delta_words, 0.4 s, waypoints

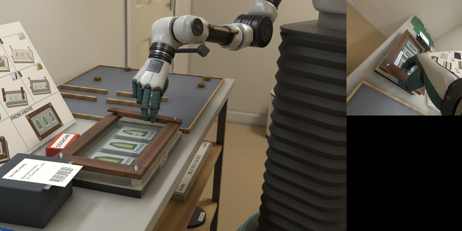R -42 372 988, -12 99 -3, -25 -6 -97, 25, tips 15 25 124, 23 65 125, 6 65 124, -10 43 56, -22 42 51. Base. Camera 434, 1 35 94, 100 -3 0

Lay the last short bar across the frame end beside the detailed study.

R right 4 down 4 tipaway 0 close 15t501518495i499494499m499492498r500499500l501500500 B500500500
